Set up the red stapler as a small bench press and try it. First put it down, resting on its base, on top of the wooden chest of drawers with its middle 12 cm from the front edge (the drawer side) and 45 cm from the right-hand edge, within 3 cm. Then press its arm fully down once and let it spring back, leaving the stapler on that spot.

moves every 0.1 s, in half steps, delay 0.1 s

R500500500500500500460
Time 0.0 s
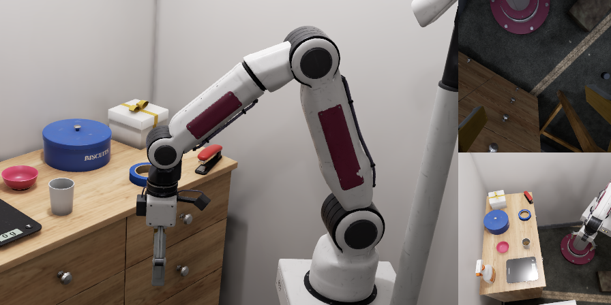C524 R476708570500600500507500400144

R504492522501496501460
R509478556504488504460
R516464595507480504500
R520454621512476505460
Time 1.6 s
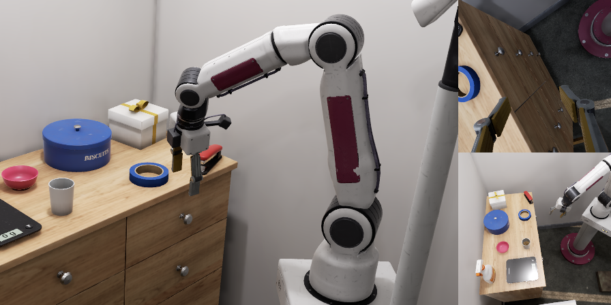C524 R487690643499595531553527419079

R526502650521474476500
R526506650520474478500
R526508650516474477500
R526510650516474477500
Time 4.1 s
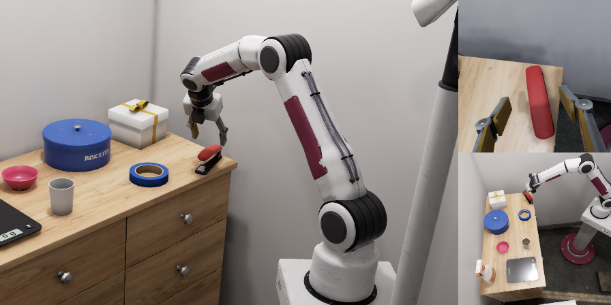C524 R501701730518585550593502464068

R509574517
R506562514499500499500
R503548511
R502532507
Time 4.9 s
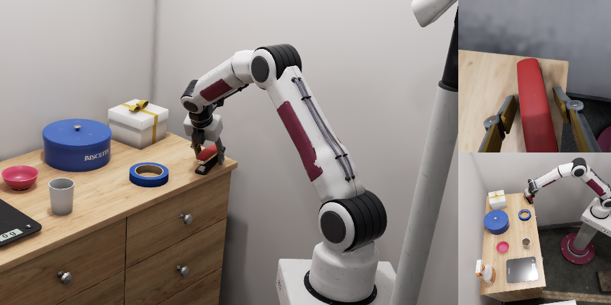C524 R503718733519586548593500464059

R500498500500500500460
hold
R500500500500500500460
R500500500500500500490
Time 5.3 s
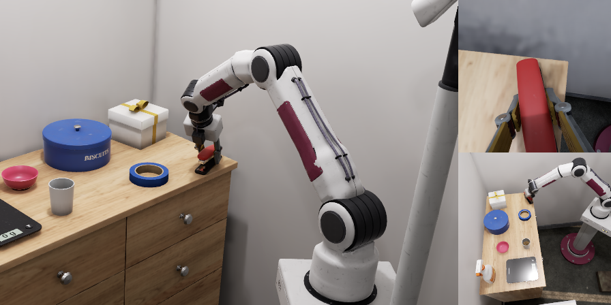C524 R503718733519586548593500464035

R500500500500500500490
R500500500500500500490
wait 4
R496468496500496500500
R487438491500492500500
R466410478500480500500
R444408460500470500500
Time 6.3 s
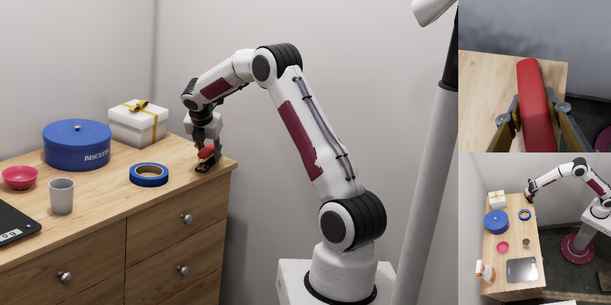C524 R502714733518586548594500465034

R419430443500464500500
R403456429500460500500
R390482419500460500500
R384494417500458500500
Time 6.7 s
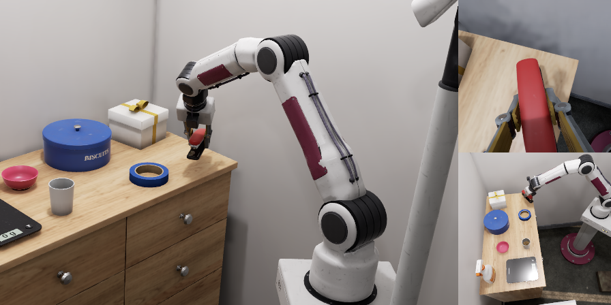C524 R491702725509586551598500482034

R384498417500458500500
R384500417499458501500
R385498415499458501500
R385498415499458501500
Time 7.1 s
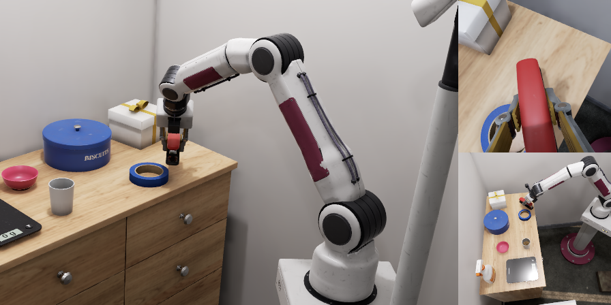C524 R473702712498585552600499505034

R385498415500458500500
R385498415500458500500
R385500415500458500500
R385500415499460501500
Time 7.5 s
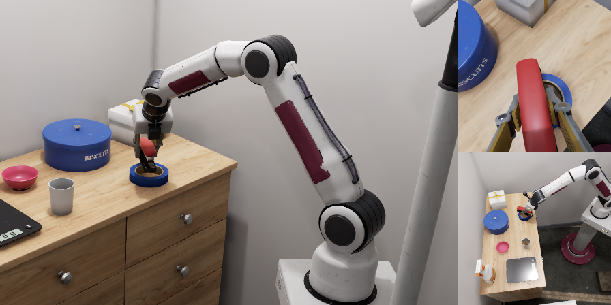C524 R455701698486586550596499528034

R387508417499460501500
R391520421499460501500
R410542435499464501500
R434564451499472501500
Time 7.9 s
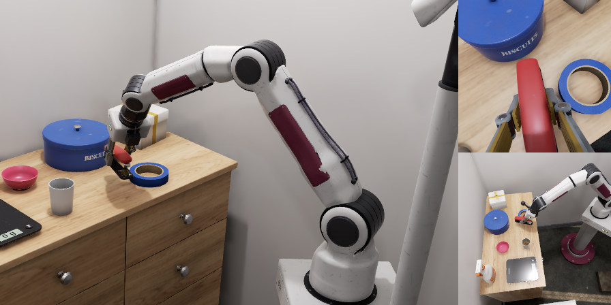C524 R436702684475586545587499549034

R460572469
R478570483
R490554491501496501500
R496538496
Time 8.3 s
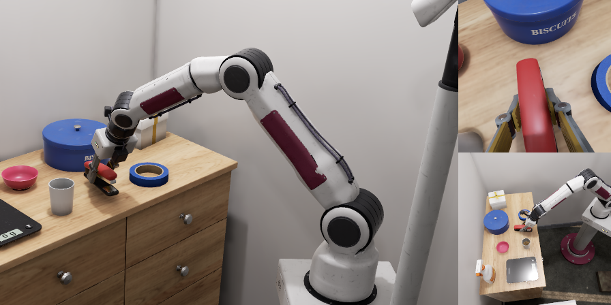C524 R428713678470586541581500559034

R497520497
R499510499500500500500
R500502500
hold
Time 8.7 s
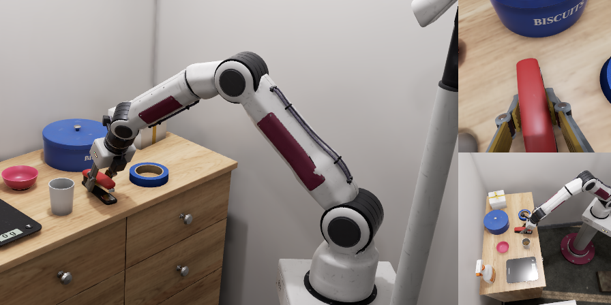C524 R427718677469586542580500560034

hold
R500502500500500500523
hold
hold
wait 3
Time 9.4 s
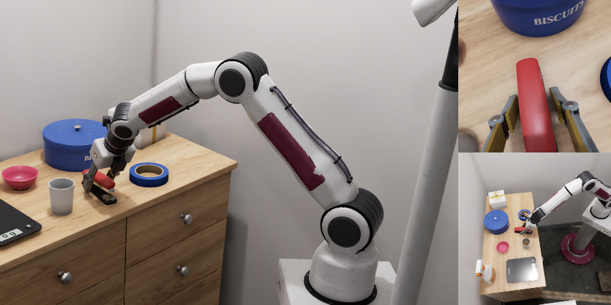C524 R427718677469586542580500560058

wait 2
R501486499
R503460497
R505434494
R507416490
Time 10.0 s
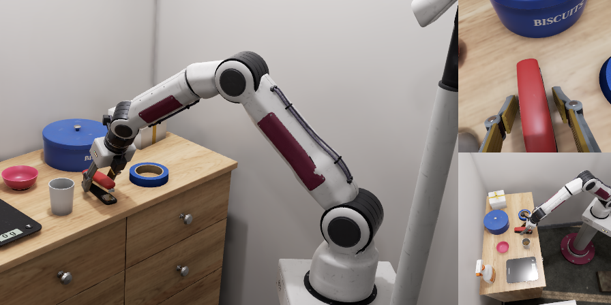C524 R427716677469586542580500560058

R513418482499500499460
R520436472499500499460
R525460466499500499460
R526482465
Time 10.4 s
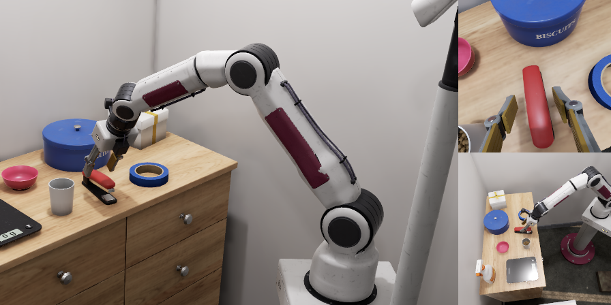C524 R429704675469586541580500560058

R522496469500500500460
R518504474499500499465
R514510478
R511512485
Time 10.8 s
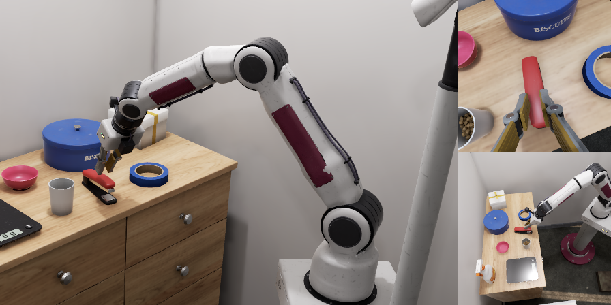C524 R433702669469586541580500560018

R507512490
hold
hold
hold
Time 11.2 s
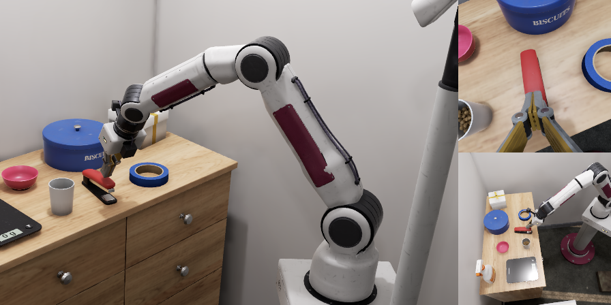C524 R434703667470586541580500560000

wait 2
R500502500
R500508500
R500512500
R500516500
R500516500
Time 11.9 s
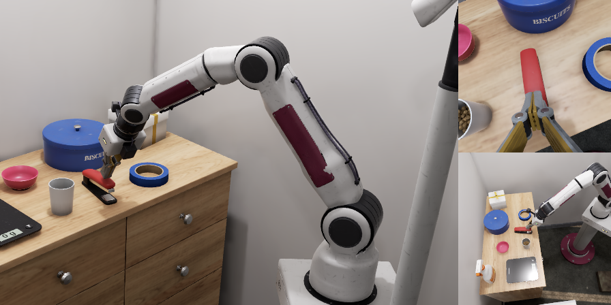C524 R434704667470586541580500560000

R501516501
R501516501
R501516501
R500516500
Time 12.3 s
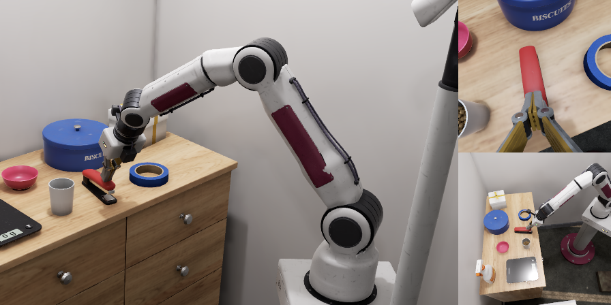C524 R434707667470586541580500560000

R500516500
R500518500
R499518501
R499518501
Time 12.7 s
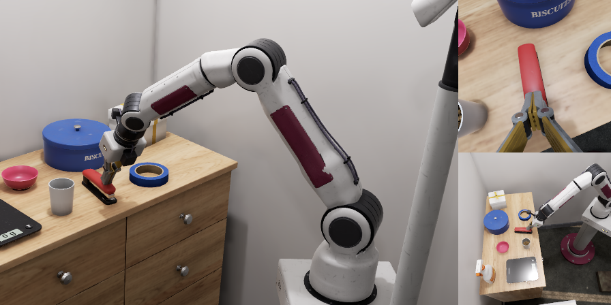C524 R434709667470586541580500560000

R499520501
R499524501
R499528501
R499500501
